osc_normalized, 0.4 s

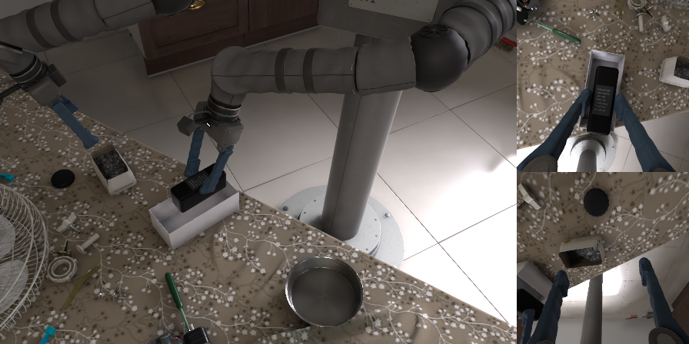R 482 -587 139, -21 22 -95, -57 -82 -6, 124. L 513 -268 127, 34 -20 -92, -48 -87 1, 41. Camera 1029 69 871, -60 -24 -77, -37 93 0

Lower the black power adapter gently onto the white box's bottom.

[0.000, 0.000, 0.000, 0.000, 0.000, 0.000, -1.00, 0.000, -0.003, -0.101, 0.046, -0.052, 0.001, 0.50]
